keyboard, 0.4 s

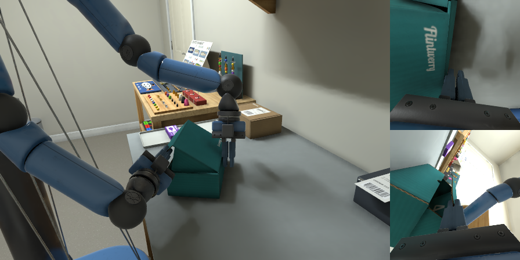R -101 324 648, 25 -6 97, -70 -70 13, 2. L 75 392 692, -7 94 -34, 98 0 -20, 8. Base. Camera 449, -2 38 93, 100 6 0

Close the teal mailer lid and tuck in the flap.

R> a11 r6 w2 i4 j22 x1
